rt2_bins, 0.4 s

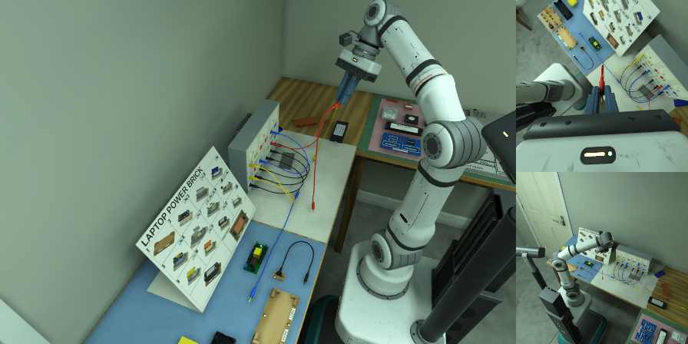R 305 -187 468, 25 35 -90, 81 -59 0, 10. Base. Camera 225 673 965, 27 -68 -68, -94 -35 -1

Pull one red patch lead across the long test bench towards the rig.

0 128 127 128 128 128 128 255 128 128 128
